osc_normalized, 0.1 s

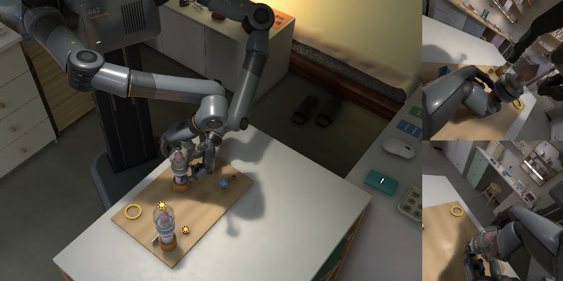R 522 13 178, -1 -1 -100, -70 -72 1, 52, tips 17 12 124, 27 80 125, 6 80 125, -13 41 65. L 522 20 76, -5 -94 -34, -98 -1 19, 14, tips 17 -25 123, 25 -67 124, 6 -45 63, -14 -43 57. Camera 1372 -288 1279, -59 28 -76, 45 89 -1

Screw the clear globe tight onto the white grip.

[0.000, 0.000, 0.000, 0.000, 0.000, 0.000, 0.25, 0.000, 0.000, 0.000, 0.000, 0.000, 0.000, 0.000, 0.000, 0.000, 0.000, 0.000, -0.007, 0.000, 0.000, 0.000, 0.000, 0.000, 0.000, 1.00, 0.000, 0.000, 0.000, 0.000, 0.000, 0.000, 0.000, 0.000, 0.000, 0.000, 0.000, 0.000]
